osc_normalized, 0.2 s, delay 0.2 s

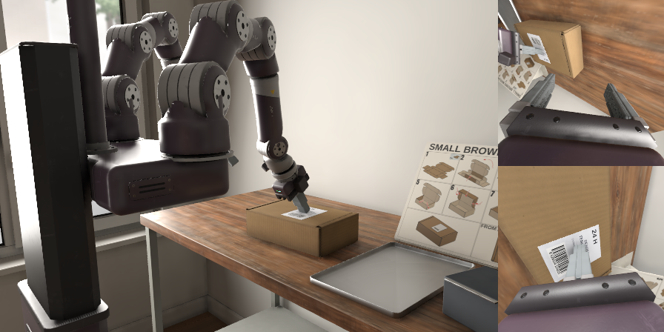R 504 -13 96, 54 4 -84, 84 7 54, 0. L 441 261 189, 38 -51 -77, 18 86 -48, 94. Base. Camera -329 -828 411, 61 78 -16, 78 -62 -3

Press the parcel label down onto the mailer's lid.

[0.118, 0.006, 0.039, 0.000, 0.000, 0.000, 1.00, 0.004, 0.001, -0.002, 0.000, 0.000, 0.000, -0.99, 0.000, 0.000, 0.000]
